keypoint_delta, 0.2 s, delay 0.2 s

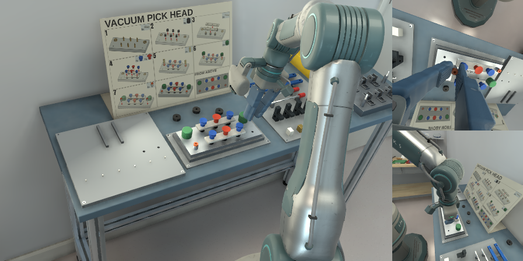R 232 733 884, -17 98 -8, -87 -19 -45, 12. Camera 824, 7 67 74, 99 -11 0

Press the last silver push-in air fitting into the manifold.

R519532506499499499507502503
